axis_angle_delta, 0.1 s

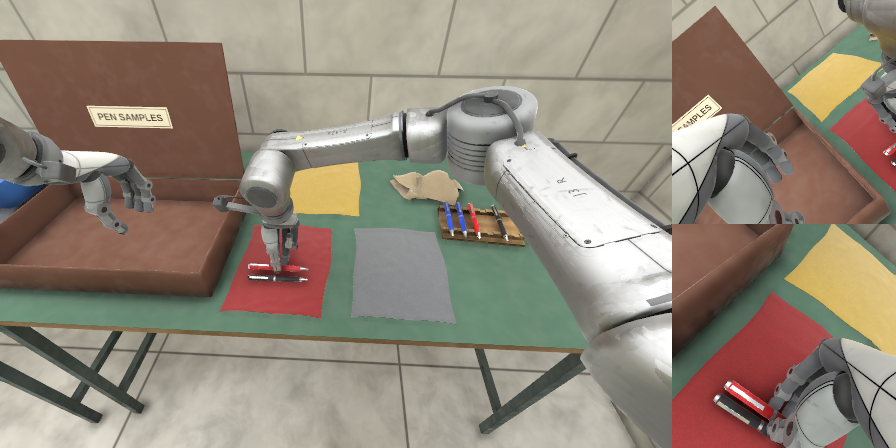R 563 67 855, -42 7 -91, 89 -16 -42, 7, tips 16 38 134, 26 62 136, 6 62 135, -11 46 60. L 552 292 1032, 0 0 -100, -97 26 0, 39, tips 14 -23 134, 25 -78 136, 6 -78 135, -11 -79 131. Base. Camera 135 -9 1372, 72 -9 -69, -12 -99 0

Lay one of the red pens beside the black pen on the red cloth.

right position: 0.0 0.0 -0.3; gripper: 0.0; thumb: -0.3 1.1 -0.4; index: -0.1 -0.6 -0.2; middle: 0.1 -0.4 -0.2; ring: 0.0 0.0 0.0
left position: 0.0 0.0 0.0; gripper: 4.0; thumb: 0.0 0.0 0.0; index: 0.0 -0.1 0.0; middle: 0.0 0.0 0.0; ring: 0.0 -0.1 0.0
base: 0.0 0.0 0.0
